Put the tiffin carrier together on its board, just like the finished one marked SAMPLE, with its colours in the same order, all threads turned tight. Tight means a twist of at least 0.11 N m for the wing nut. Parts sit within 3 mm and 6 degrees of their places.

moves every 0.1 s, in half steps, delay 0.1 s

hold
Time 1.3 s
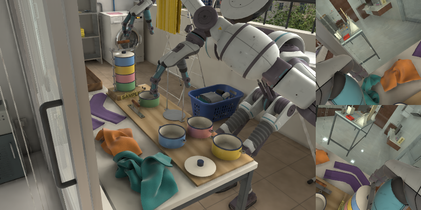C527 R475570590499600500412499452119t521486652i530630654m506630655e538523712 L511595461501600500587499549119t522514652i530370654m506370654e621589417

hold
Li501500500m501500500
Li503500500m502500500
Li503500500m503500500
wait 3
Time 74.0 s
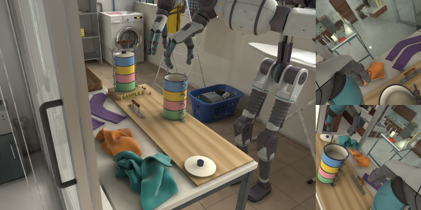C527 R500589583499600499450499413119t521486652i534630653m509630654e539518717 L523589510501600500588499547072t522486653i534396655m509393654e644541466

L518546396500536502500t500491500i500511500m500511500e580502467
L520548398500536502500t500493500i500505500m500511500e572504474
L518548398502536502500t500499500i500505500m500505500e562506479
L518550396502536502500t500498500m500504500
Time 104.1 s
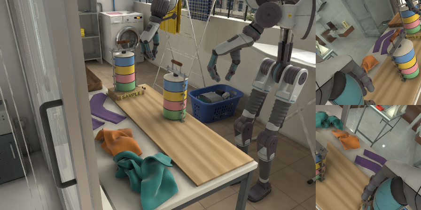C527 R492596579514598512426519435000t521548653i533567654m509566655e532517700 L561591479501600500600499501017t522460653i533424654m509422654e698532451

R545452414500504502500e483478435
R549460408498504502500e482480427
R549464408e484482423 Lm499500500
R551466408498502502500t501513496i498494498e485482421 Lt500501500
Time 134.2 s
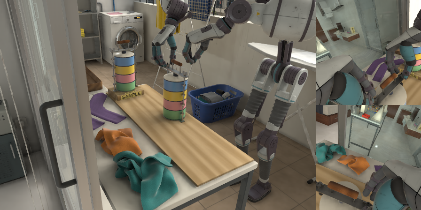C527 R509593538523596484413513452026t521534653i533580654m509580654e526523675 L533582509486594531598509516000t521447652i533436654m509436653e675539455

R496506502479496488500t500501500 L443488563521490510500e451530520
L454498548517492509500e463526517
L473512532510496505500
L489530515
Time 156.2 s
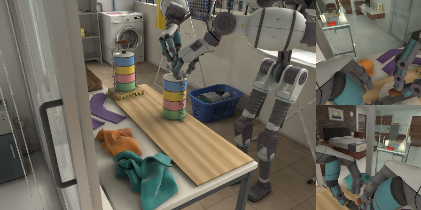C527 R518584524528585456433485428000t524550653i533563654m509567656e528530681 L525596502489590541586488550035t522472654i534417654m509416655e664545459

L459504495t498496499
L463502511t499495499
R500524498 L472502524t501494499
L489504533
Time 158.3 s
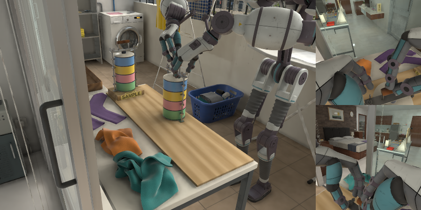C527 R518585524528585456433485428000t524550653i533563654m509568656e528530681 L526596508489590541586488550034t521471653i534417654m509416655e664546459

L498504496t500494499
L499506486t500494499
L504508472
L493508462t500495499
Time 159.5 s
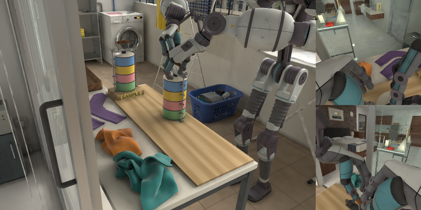C527 R518585524528585456433485428000t524550653i533563654m508567656e528530681 L519597507489590541586487550025t520462653i534417654m509416655e658547462

L534504517
L538506499t501507501
L532506479t499508501
L517502466t497507501
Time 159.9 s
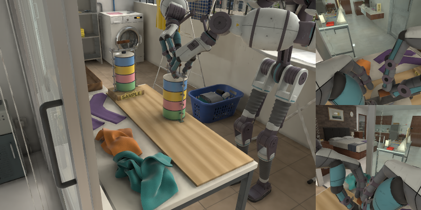C527 R518585524528585456433485428000t525550653i533563654m509567656e528530681 L525597509489590541586488550028t524465653i534417654m509416655e662547460

L501504458
L481504463t497501500
L465504471t497499500
L457502489t498497500
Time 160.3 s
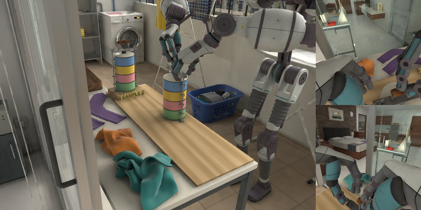C527 R518585524528585456433485428000t525550653i533563654m508567656e528530681 L524597501489590542586487550036t521473654i534417654m509416655e664546459

L458502503t499495499e465494511
L468502521t500493499
L481504534t504492499
L499506540t506494500
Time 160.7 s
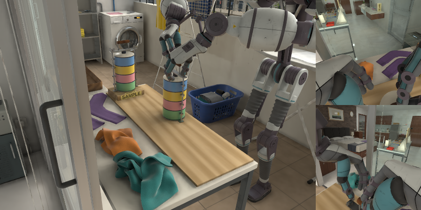C527 R518585524528585456433485428000t525550653i533563654m508567656e528530681 L519597503489590541586487550032t516469653i534417654m509416655e659546461

L517504537t507498500
L530504524500500500500
L539506509t503505501
L534506493t500507502
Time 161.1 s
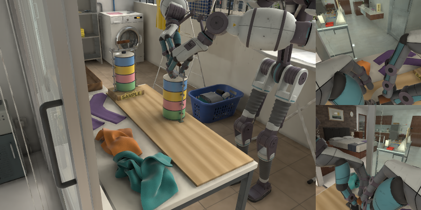C527 R518585524528585456433485428000t525550653i533563654m508567656e528530681 L522597509489591541586488550023t524460652i534417654m509416655e659547461

L522504480t498508502
L510504477t497506501
L502504478t497504500
L499504488494494497500t496502500
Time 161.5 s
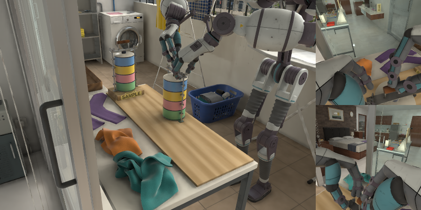C527 R518585524528585456433485428000t525550653i533563654m508567656e528530681 L527597506489590541586488550032t524469654i534417654m509416655e665547459

L500502502487484491500e478484504
L501500514483478489500t497498500
L499498516479476488500t499497499
L501502516479476488500t501497499
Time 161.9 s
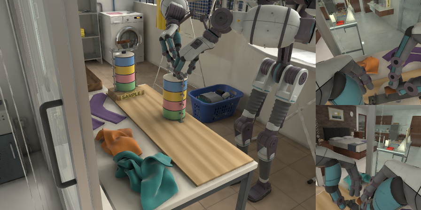C527 R518585524528585456433485428000t525550653i533563654m508567656e528530681 L528597506490594532579488561033t520470654i534417654m509416655e662545460

L499498518479476488500
L499500512485482491500
hold
hold
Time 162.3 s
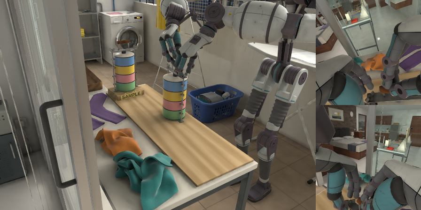C527 R518585524528585456433485428000t525550653i533563654m508567656e528530681 L528597509492598519568491573030t521467653i534417654m509416655e653543463

R500524498
L498502498500500498500m500501499
L496502500500494498500t500497500i500503500m500505499
L496500500500486500500t500496500i500504500m500505500
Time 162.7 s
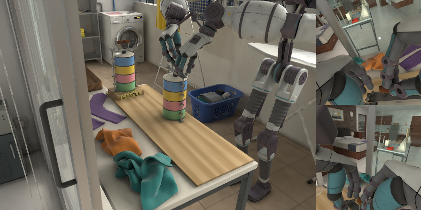C527 R518585524528585456433485428000t525550653i533563654m508567656e528530681 L528597508493598519568491573030t521467653i534417654m509417654e653543463

L496500500500482500500i500504500
L496500500500480498500t500497500i500504500m500504500
L496502500500484498500t500497500i500504500m500505500
Lt500497500i500505500m500505500
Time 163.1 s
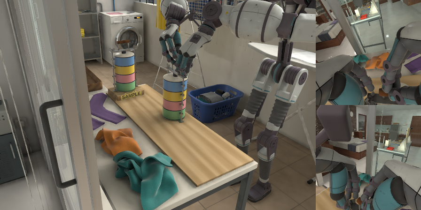C527 R518585524528585456433485428000t525550653i533563654m508567656e528530681 L528596509491598518558491581019t522463653i534422654m509423654e650543464

Lt500497500i500505500m500505500
Lt500497500i499500500m500505500
Lt500497500i500499500m500505500
Lt499496500m500505500
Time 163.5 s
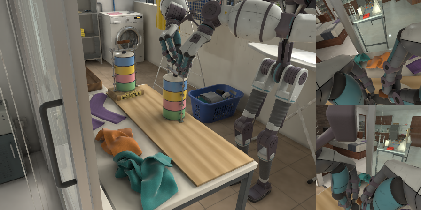C527 R518585524528585456433485428000t525550653i533563654m508567656e528530681 L528596509491598517556491582011t522459653i534425655m509430654e649544465

Lm500501500
Lt500496500m500500499
Lt500496500
hold
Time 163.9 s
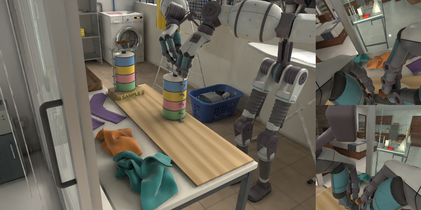C527 R518585524528585456433485428000t525550653i533563654m508567656e528530681 L528596509491598517556491582007t521454653i534424655m509430655e649544465

L496502498500510500500t500496500e507490493
L496502498500522500500
L496502498500530500500t500496500
L496504498500532500500t500495498i499505499m500503499
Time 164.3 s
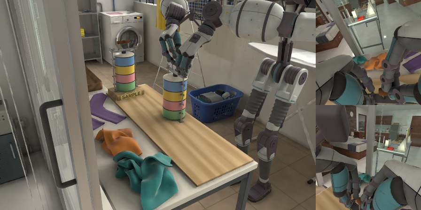C527 R518585524528585456433485428000t525550653i533563654m508567656e528530681 L528596509493598518567491574004t522451653i534424655m509430654e651542463

L496502496500532500500t501486494i498510497m499507497
L496502498502532502500t503478490i498514495m499512494
L496502498502532502500t503478491m499512494
L496502498502532500500t502479491i498510496m499513494e515490491
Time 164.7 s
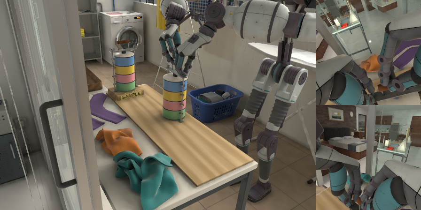C527 R518585524528585456433485428000t525550653i533563654m508567656e528530681 L528596509497598519582492557000t523448652i534428654m509430654e655542461

L496502498502530500500
L496500500502530500500
L496500500500522500500
L496502500502512500500
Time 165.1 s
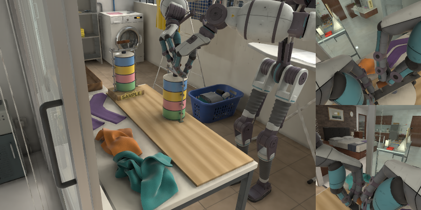C527 R518585524528585456433485428000t525550653i533563654m508567656e528530681 L528596508501598519591491540000t523449652i533427654m509431654e657540460

L498502500502504500500
hold
Lt499479492
L496502500502508500500
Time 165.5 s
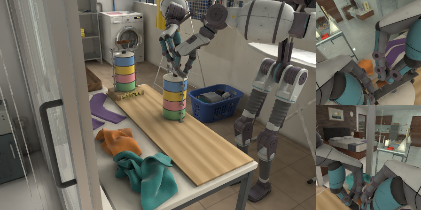C527 R518585524528585456433485428000t525550653i533563654m508567656e528530681 L528596508501598519592492538000t524448652i533427654m509431654e657540460

L496502500502520500500
L496502500502528500500
L496502502502530500500
L496500502502522500500t498479491
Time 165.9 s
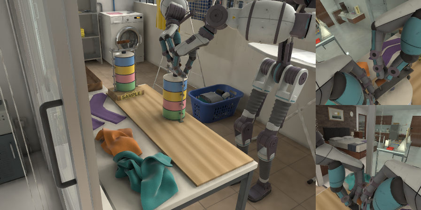C527 R518585524528585456433485428000t525550653i533563654m508567656e528530681 L528596508503598519597492525000t524449653i533426654m509431654e658540460

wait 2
Lt497481492i499510497m499511494
Rt498508497i500499499m500495496 Lt499492497i500504499m499505498
R500520500t497492499i501511501m501508498 Lt500501500i499500500m500499500
R500516500t497481501i501523501m500518499 Li499500500
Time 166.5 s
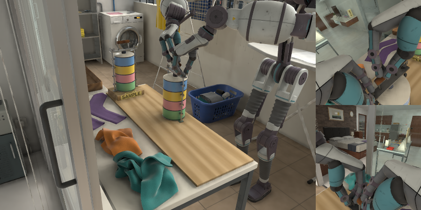C527 R518585524528585456433485428000t525550653i533564654m509568656e528530681 L528596508505598519598492518000t523449653i533426654m509431654e658540460

R498508500t496473501i500525500m500525501 L498502500i500500499
R498492498t497475501m500518501 L498500500500500498500t500500499i501499500m500499500
R500472500t499488500i500509500m500508500 L500484500t500501500i500498500m500497500
R502462504t500497500 L504468500t500507500i500494500m500493500e500478498
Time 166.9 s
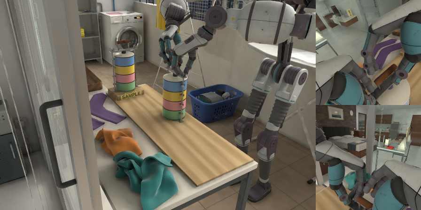C527 R518585524528586457432485428044t521526653i534590655m509592655e528530681 L527596509505598519598491518003t524451653i533425654m509430654e658540460

R499460516502502500500i500502500 L514458495502498502500t499513500i500491500m500490500e513474491
R499464534506504500500 L527456488502496502500t498514500i501489500m500489500
R497482560510506501500e508472546 L550464478504492504500t498514500i501488500m500489500
R496492579512506501500e513472561 L568468470506490505500t499512500i500488500m500489500
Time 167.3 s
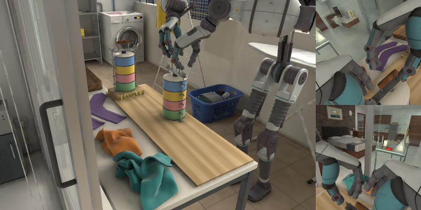C527 R518577527527587458431486429050t521523653i534593655m509593655e528526684 L530588508504598520598492519024t523462653i533415654m509420654e661535458

R497500591514508501500e518476567 L577474466509488507500t500511500i500490500m500491500
R498504593516508501500 L579476465511488507500i500495500m500494500
R496504593516508503500 L577474466511488507500i500499500
R495504591516506503500 L574478468508490505500i500502500
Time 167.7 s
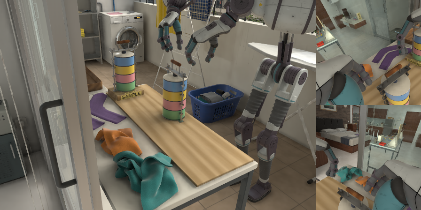C527 R517576548523591465427492432050t521523653i534593655m509593655e532520702 L547579500495597525596497528051t522476653i534402654m509407654e685533452

R495504591516506501500e525482562 L558482473506492503500
R495504587516508501500e525480558 L541488483504494504500i500503500
R496504571514506501500 L519496492i500503500
R496504550510504499500 L506502498
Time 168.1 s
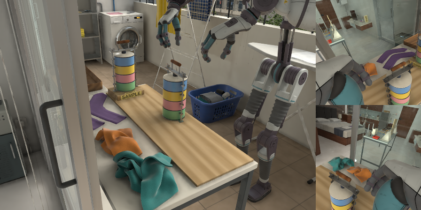C527 R516576564519594472424497435050t521523653i534593655m509593655e536517712 L557576496490595528594500533051t522477653i533405654m509407654e696532451

R496502526 L498502498502500498500
hold
R498504498502500500500
R500502498
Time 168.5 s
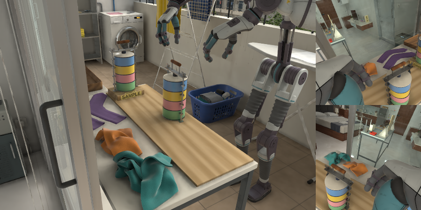C527 R515576571519595475423499437050t521523653i534593655m509593655e539517716 L558576496490595529594499534050t522477653i533407654m509407654e697532451

hold
hold
L500502502
R500502502 L502502502
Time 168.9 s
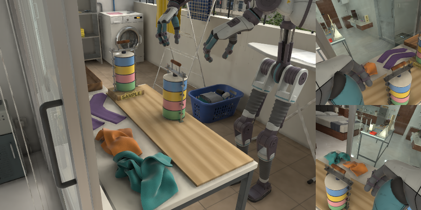C527 R515576571519595476423499437050t521523653i534593655m509593655e539517716 L558576496490595529594499534050t522477653i533407654m509407654e697532451

L502502502
hold
R500500500
hold
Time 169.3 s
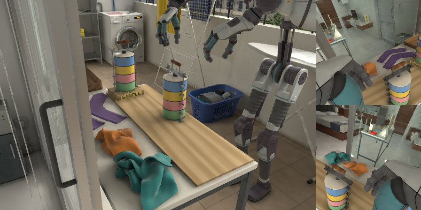C527 R515576571519595476423499437050t521523653i534593655m509593655e539517716 L558576496490595529594499534050t522477653i533407654m509407654e697532451

hold
hold
hold
hold
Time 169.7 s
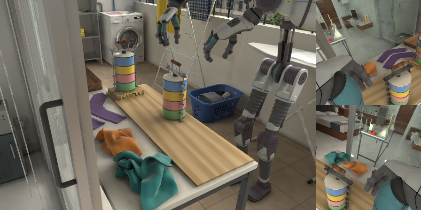C527 R515576571519595476423499437050t521523653i534593655m509593655e539517716 L558576496490595529594499534050t522477653i533407654m509407654e697532451

hold
hold
hold
hold
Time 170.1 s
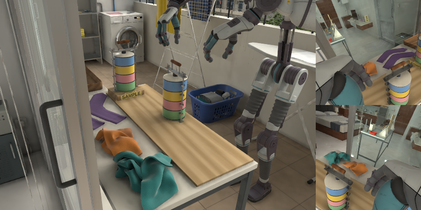C527 R515576571519595476423499437050t521523653i534593655m509593655e539517716 L558576496490595529594499534050t522477653i533407654m509407654e697532451

done
